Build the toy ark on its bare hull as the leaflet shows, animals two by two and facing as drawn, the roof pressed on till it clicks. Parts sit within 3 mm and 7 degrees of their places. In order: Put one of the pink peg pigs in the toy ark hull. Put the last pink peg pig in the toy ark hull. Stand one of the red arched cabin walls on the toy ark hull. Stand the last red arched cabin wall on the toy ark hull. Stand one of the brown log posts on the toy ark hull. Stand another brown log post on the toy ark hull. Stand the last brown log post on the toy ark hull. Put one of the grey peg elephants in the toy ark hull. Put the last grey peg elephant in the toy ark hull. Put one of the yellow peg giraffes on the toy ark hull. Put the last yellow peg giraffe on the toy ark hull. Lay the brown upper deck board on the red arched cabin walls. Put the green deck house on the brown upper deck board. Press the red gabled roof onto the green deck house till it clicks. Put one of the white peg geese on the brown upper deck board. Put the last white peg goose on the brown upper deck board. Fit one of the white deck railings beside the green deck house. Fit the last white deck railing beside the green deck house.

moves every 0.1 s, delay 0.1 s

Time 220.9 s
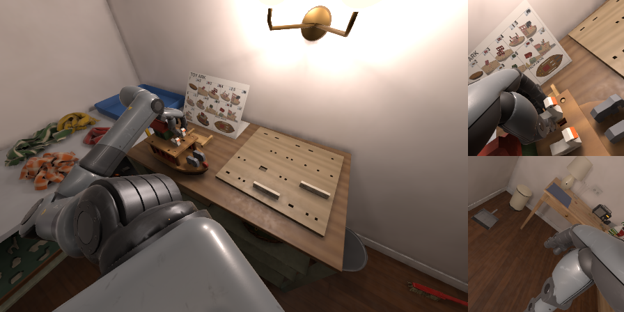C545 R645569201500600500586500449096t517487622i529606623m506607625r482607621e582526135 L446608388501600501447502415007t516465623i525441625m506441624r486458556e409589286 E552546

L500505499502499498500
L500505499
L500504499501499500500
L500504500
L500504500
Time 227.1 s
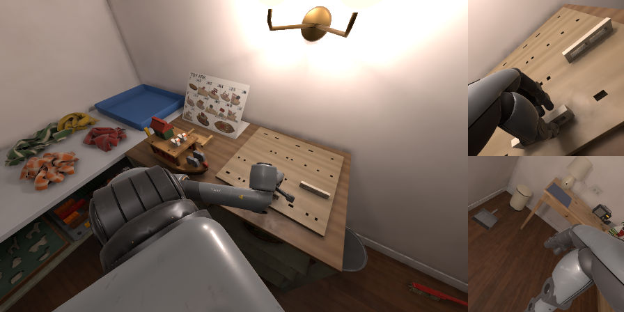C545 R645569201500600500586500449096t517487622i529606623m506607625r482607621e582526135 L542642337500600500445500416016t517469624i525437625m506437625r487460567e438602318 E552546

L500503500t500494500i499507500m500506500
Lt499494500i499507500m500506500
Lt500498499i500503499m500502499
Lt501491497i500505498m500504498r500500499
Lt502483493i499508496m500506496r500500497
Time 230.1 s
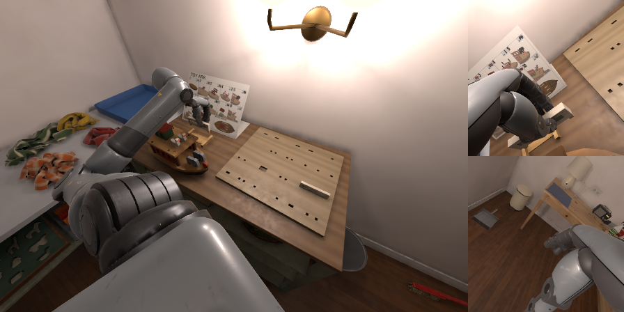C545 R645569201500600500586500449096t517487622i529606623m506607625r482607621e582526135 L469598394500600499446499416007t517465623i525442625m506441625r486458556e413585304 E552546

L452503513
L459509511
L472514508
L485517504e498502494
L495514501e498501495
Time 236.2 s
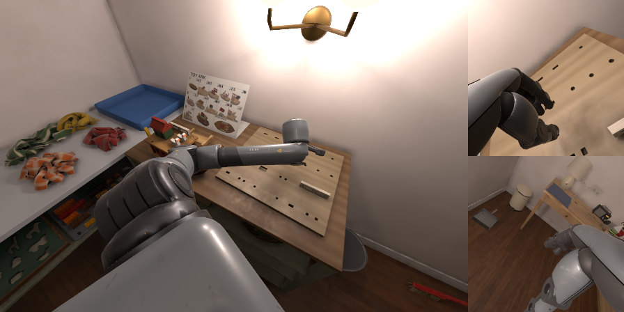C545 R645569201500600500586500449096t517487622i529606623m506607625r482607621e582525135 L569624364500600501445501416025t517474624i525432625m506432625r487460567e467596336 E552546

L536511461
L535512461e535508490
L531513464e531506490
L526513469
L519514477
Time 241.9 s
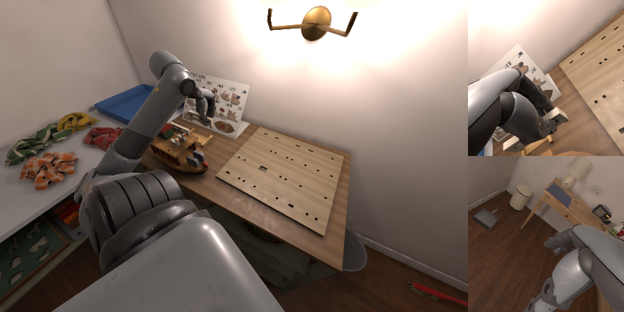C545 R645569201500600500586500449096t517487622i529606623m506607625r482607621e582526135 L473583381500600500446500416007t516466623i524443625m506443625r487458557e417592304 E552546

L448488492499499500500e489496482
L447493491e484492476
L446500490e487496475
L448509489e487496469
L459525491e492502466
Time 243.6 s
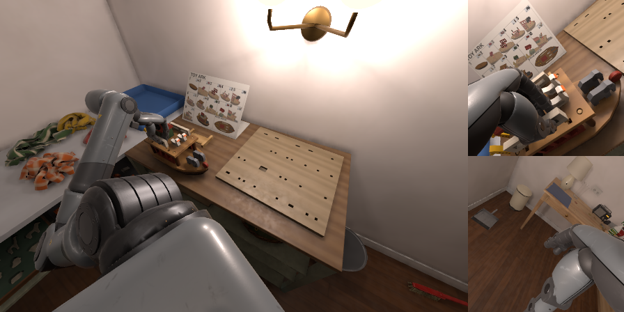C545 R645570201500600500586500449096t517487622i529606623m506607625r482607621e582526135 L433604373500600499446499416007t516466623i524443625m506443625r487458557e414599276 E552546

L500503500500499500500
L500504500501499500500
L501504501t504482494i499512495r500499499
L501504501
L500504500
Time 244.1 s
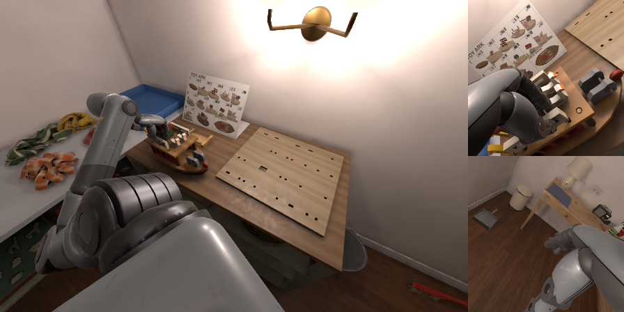C545 R645569201500600500586500449096t517487622i529606623m506607625r482607621e582526135 L433606374500600500447500415007t517466623i524444625m506443625r486457556e415600276 E552546

L499504500
L500504500501500499500
L500504500
L500503500500500500500
L500504500
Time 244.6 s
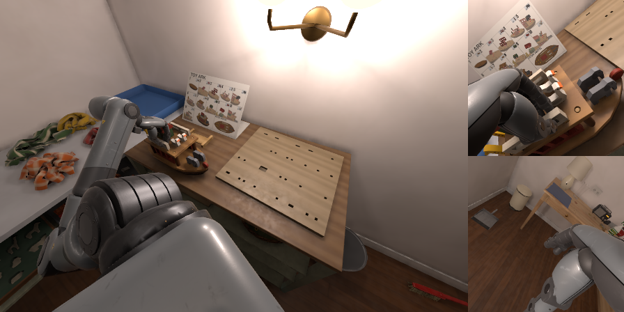C545 R645570201500600500586500449096t517487622i529606623m506607625r482607621e582526135 L433608374501600501447501415006t517467623i524444625m506443624r486457556e416601275 E552546

L500504500
L500505500
L499505500
hold
hold
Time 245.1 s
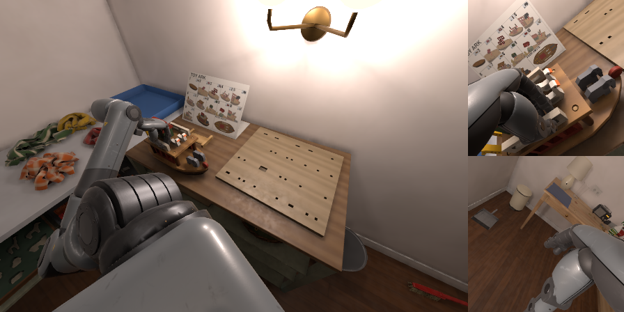C545 R645570201500600500586500449096t517487622i529606623m506607625r482607621e582526135 L433610374500600501447501415007t517467623i524444625m506443624r486457556e416601274 E552546

hold
L501501500t502486496i499509497m500506497
L500502500t501495499i500503499m500502499
Lt500501500i500499500m500499500
Lt500501500i500499500m500499500
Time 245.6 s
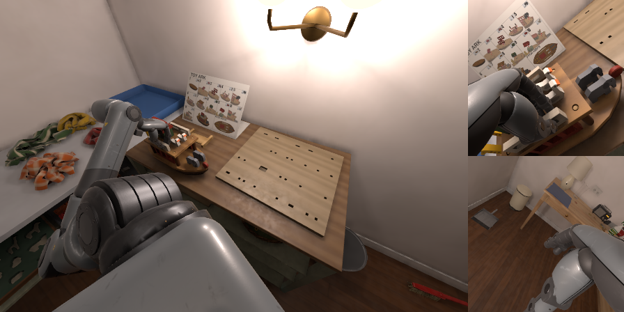C545 R645570201500600500586500449096t517487622i529606623m506607625r482607621e582526135 L433611374500600501447501415009t517468624i524443625m506442625r486457556e416601274 E552546

Lt500502500i500498500m500498500
Lt500502500i500498500m500498500
Lt500503500i500496500m500496500
Lt500502500i500496500m500496500r500501502
Lt500500499i500496500r500501505
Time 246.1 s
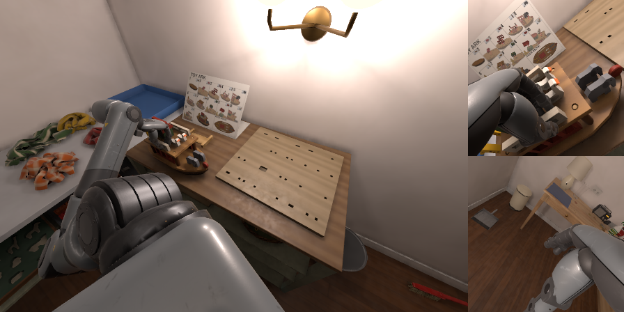C545 R645569201500600500586500449096t517487622i529606623m506607625r482607621e582526135 L433611374500600501447501415016t517471624i525438625m506438625r486457556e416601274 E552546

L500498500t500499500r500501506
L500488500r500501505
L500477500t500502501i500497500m500497500r500501505
L500466500t500508500i501492500m500491500r500501504
L501457499t500513500i501487500m500486500r500501503
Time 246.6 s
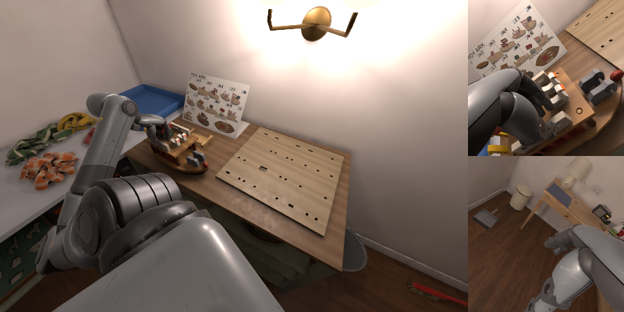C545 R645569201500600500586500449096t517487622i529606623m506607625r482607621e582526135 L433602374500600501447501415023t517473624i525433625m506433625r487459565e414598277 E552546

L503454493t500517500i502484500m500484500
L506455486t500514500i501486500m500487500r500500501
L511463477
L514474470
L512485471
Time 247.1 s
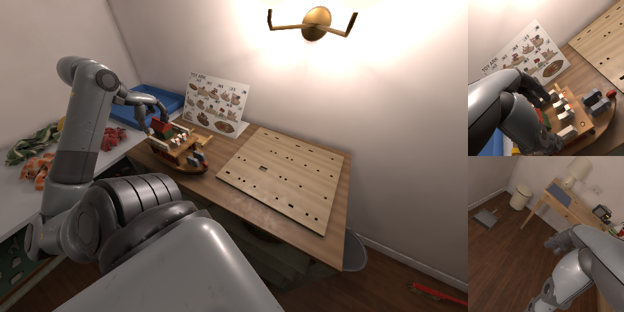C545 R645569201500600500586500449096t517487622i529606623m506607625r482607621e582525135 L436582366500600501447501415058t517490624i527415625m506416625r487460567e410593281 E552546

L510492478m500499500
L505497488
hold
hold
hold
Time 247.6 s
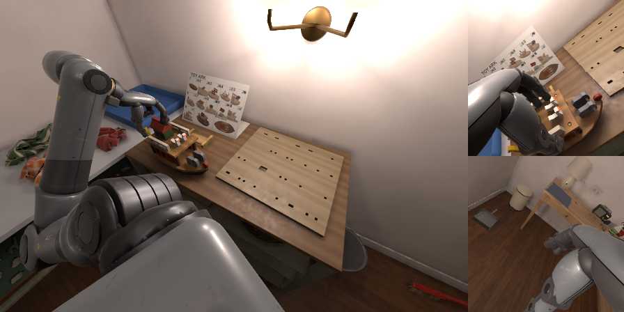C545 R645569201500600500586500449096t517487622i529606623m506607625r482607621e582526135 L440578358500600501447500415060t517491624i527415625m506415625r487460567e411594277 E552546

L501500500
hold
L500500500
hold
hold
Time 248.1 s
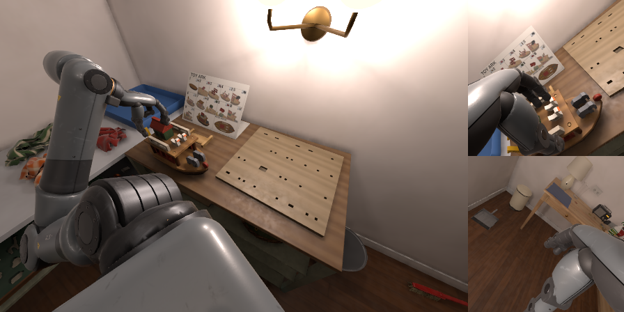C545 R645570201500600500586500449096t517487622i529606623m506607625r482607621e582526135 L440578358500600500447500415060t517491624i527415625m506415625r487460567e411594277 E552546

hold
hold
hold
hold
hold
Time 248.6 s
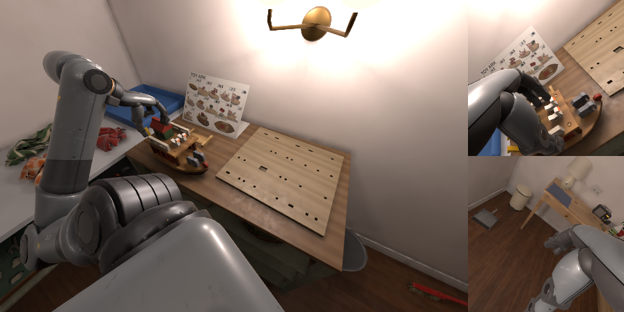C545 R645570201500600500586500449096t517487622i529606623m506607625r482607621e582526135 L440579358500600500447500415060t517491624i527415625m506415625r487460567e411594277 E552546

done
